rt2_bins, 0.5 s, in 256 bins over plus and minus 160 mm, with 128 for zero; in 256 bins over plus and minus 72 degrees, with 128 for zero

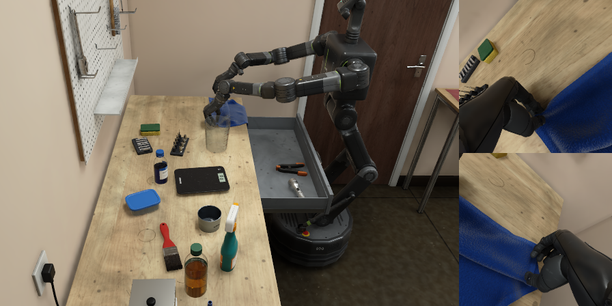R 592 -206 211, 0 0 -100, 100 3 0, 28, tips 15 25 125, 21 68 125, 4 69 125, -13 69 122, -27 71 109. L 644 55 174, -21 0 -98, -98 6 21, 0, tips 16 -31 125, 21 -46 124, 6 -46 124, -12 -47 121, -28 -48 109. Base. Camera 723 1909 1242, -8 -82 -56, -100 6 5

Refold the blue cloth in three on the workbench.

0 124 131 111 128 128 130 181 128 128 128 128 128 128 128 128 128 128 128 128 128 128 128 128 128 128 128 128 128 255 128 128 128 128 128 128 128 128 128 128 128 128 128 128 128 128 128 128
